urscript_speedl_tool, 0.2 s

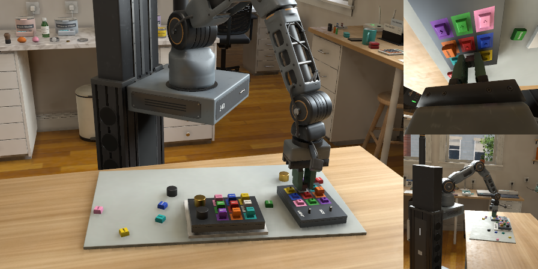R 249 541 1015, 0 100 0, -98 0 -19, 17. Base. Camera 1392, 0 38 92, 100 -1 0

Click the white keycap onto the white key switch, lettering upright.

speedl(in_tool([0.000, 0.000, -0.005, 0.00, 0.00, 0.00]), a=5)
rq_move(181)
set_base([0.000, 0.000, 0.00])
